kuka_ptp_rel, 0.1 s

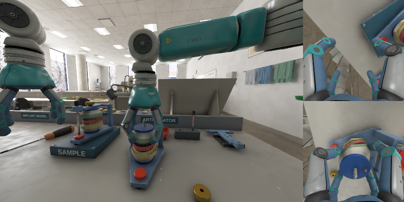R joints 100 28 -82 91 -81 81 -45, 427 -6 84, 0 1 -100, 60 -80 -1, 65, tips 0 -36 123, 45 0 123, 0 42 123, -32 0 123. L joints 110 71 -101 114 -70 74 60, 425 257 129, 0 -1 -100, 100 3 0, 96, tips 0 55 123, 54 0 123, 0 -54 123, -55 0 123. Torso joints 387. Base. Camera 170 -7 202, 99 -7 -11, -7 -100 0

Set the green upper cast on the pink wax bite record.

R: PTP_REL {A1 0.05, A2 0.03, A3 0.03, A4 -0.01, A5 0.06, A6 0.04, A7 -0.02}
R: GRIP(60.1)
R: SET_thumb({thumb_x 0.0, thumb_y -16.0, thumb_z 4.7})
R: SET_index({index_x 23.1, index_y 2.5, index_z 4.0})
R: SET_middle({middle_x 2.5, middle_y 23.1, middle_z 5.0})
R: SET_ring({ring_x -22.6, ring_y 2.5, ring_z 7.5})
L: GRIP(96.0)
